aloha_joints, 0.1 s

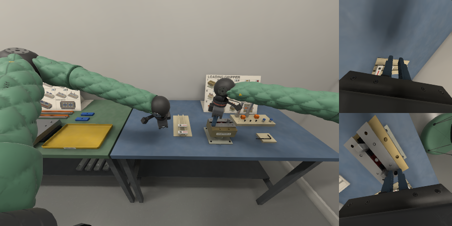R joints 94 43 -92 116 -88 90 -7, 678 -113 130, 0 -1 -100, -99 15 0, 13. L joints 112 48 -117 137 62 -79 -153, 627 174 114, 49 11 -87, 79 38 49, 15. Torso joints 620. Base. Camera 149 20 546, 79 19 -58, 23 -97 0
[1.956, 0.835, -2.046, 2.384, 1.079, -1.371, -2.674, 0.14, 1.641, 0.742, -1.605, 2.033, -1.533, 1.563, -0.127, 0.12, 0.620, 0.000, 0.000, 0.000]

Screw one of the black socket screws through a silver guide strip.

[1.956, 0.835, -2.046, 2.384, 1.080, -1.371, -2.675, 0.14, 1.639, 0.741, -1.604, 2.030, -1.529, 1.567, -0.573, 0.12, 0.620, 0.000, 0.000, 0.000]
